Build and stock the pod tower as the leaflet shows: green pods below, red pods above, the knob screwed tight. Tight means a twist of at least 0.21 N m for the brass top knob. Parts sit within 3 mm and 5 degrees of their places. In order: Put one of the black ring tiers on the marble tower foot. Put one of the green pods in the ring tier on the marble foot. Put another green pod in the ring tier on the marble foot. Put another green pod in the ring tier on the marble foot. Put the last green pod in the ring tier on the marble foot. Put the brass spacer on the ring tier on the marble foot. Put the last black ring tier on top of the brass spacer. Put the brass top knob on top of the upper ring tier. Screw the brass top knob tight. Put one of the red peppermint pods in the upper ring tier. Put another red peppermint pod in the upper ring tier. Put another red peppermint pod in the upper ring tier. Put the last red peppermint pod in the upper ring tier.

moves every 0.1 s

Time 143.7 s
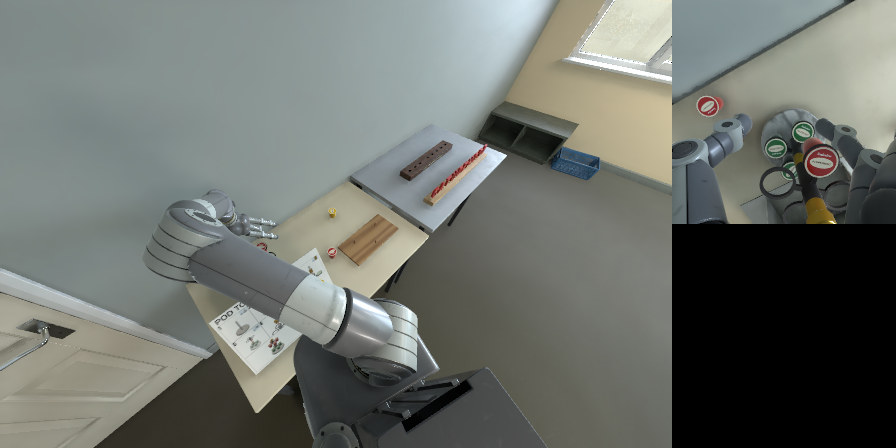C552 R401701386500597524597494525075t500450676i530625657m500548678r470625657e439579297

R461522504515479506500
R462525496515479507500
R463527489513480508500
R465528484510484507500
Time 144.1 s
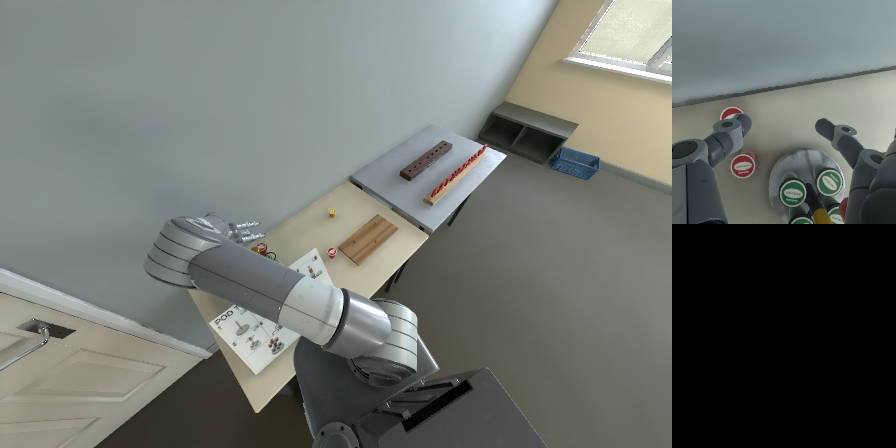C552 R384712386481589540585494553075t500450676i530625657m500548678r470625657e437584297

R467529481507489506500
R469531479
R473531480
R482527485
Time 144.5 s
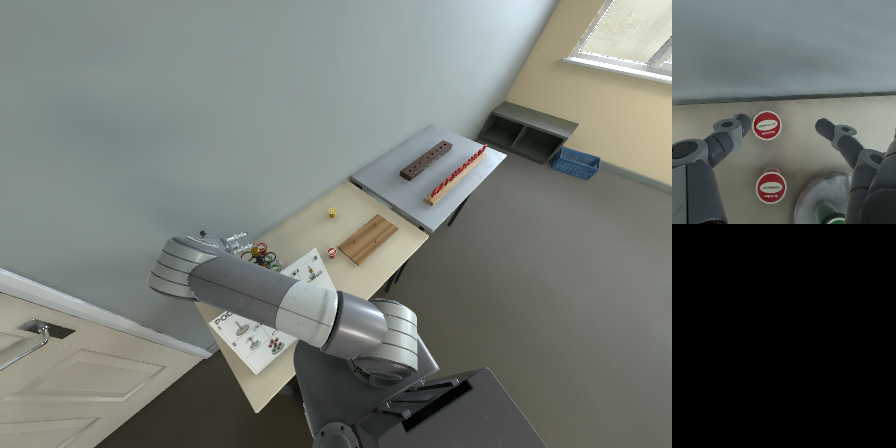C552 R370725377473586543579494561075t500450676i530625657m500548678r470625657e432595293

R490521492
R496511498
hold
hold
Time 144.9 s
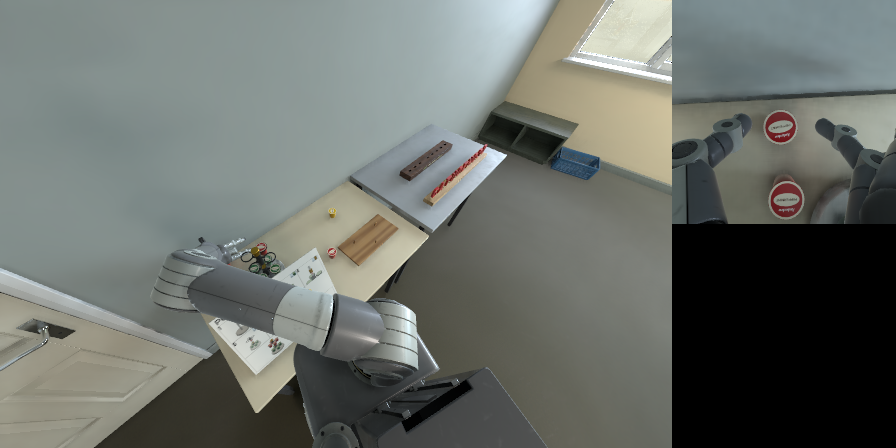C552 R367731375473586544579495561075t500450676i530625657m500548678r470625657e431601292

R501500499
R501502500500499500500t500504500m500496500
R501509500t500512500m500488500
R501516499t500512500
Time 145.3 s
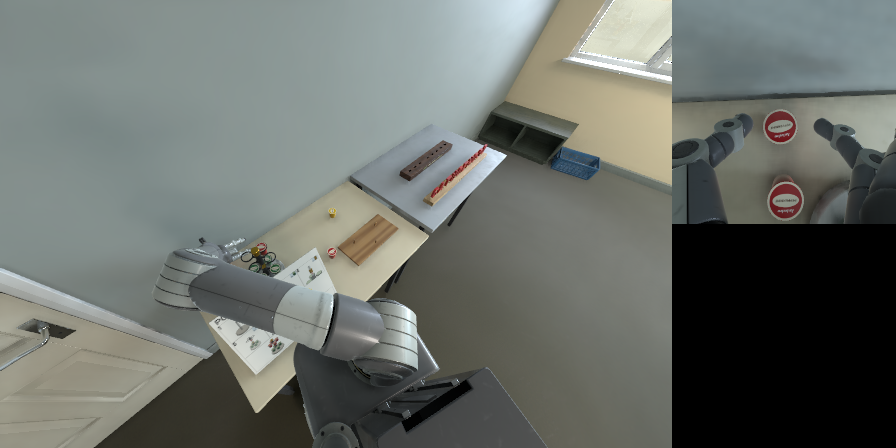C552 R367732375472586543579495561067t500453676i530625657m500544678r470625657e431602293

R501518499t500512500m500488500
R500514500t500512500m500488500
R501508500t500512500m500489500
Rt500503499i500499501m500496499r500499501
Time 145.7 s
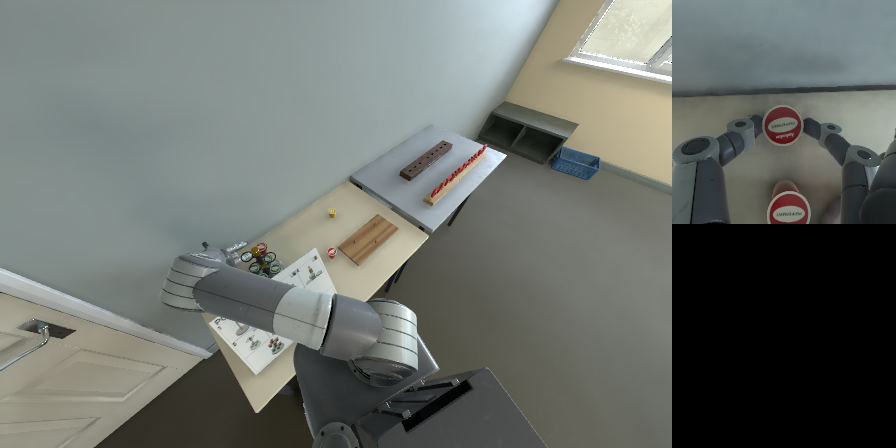C552 R367739375472586543579495561038t500468676i530625657m500529678r470625657e430607293

Rt500500501i500501500m500500501r500499500
R500500500t500503499i500499501m500494498r500499501
Rt500507498i500495504m500489497r500496503
Rt500510497i500491508m500485495r500494505
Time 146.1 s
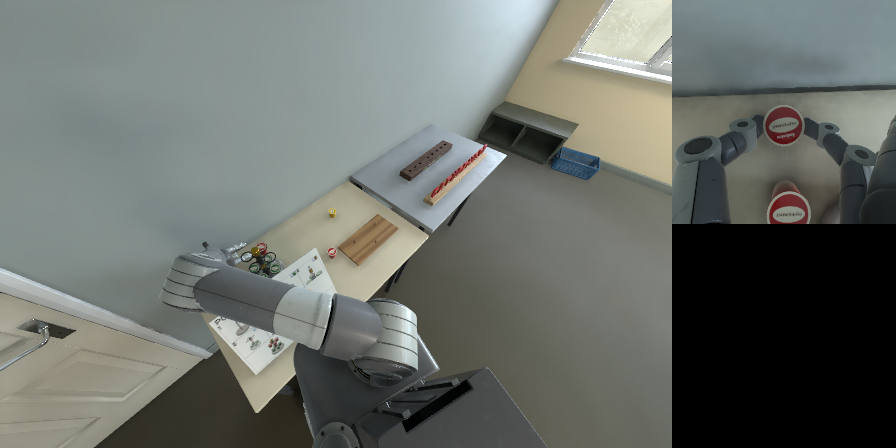C552 R367739375472586543579495561036t500469676i530622660m500528677r470622660e430607294

R500497500i500491507r500492506
R500486500t500509498i500493505r500492506
R500473500i500494504r500492506
R500462500i500493504r500492505
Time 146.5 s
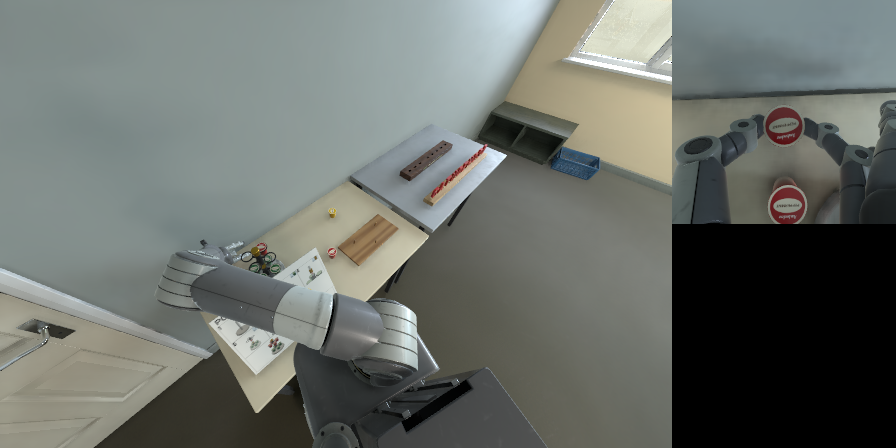C552 R367733375472586543579495561034t500469675i530611668m500527677r470612667e431602293

R502457500500499500500i500493504r500492505
R509457498500493500500i500493504r500494504
R518460496500486500500i500493504r500493504
R526463496500483500500
